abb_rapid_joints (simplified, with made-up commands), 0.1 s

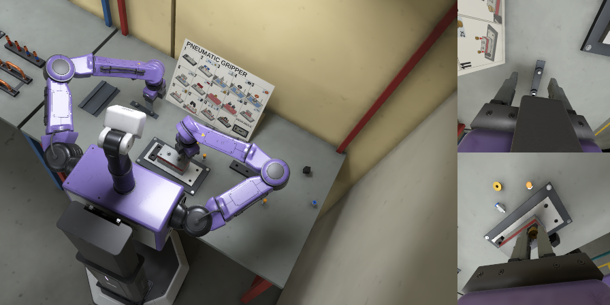R joints 110 40 80 130 74 100 90, 337 -79 121, 0 0 -100, -53 -85 0, 19. L joints 119 35 55 97 -44 -84 -20, 519 160 84, 0 0 -100, -100 10 0, 65. Torso joints 690. Base. Camera -320 -342 1547, 46 8 -88, 40 -91 13
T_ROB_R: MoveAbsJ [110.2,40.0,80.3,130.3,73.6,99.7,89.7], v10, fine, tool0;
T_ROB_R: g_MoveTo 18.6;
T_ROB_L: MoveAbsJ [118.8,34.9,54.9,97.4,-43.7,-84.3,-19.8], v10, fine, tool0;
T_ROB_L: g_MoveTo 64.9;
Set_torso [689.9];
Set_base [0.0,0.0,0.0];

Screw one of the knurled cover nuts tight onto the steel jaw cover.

T_ROB_R: MoveAbsJ [107.4,40.3,82.8,130.1,71.2,102.2,130.4], v150, fine, tool0;
T_ROB_R: g_MoveTo 0.0;
T_ROB_L: MoveAbsJ [118.7,34.9,54.9,97.3,-43.7,-84.3,-19.9], v10, fine, tool0;
Set_base [0.1,0.0,0.0];
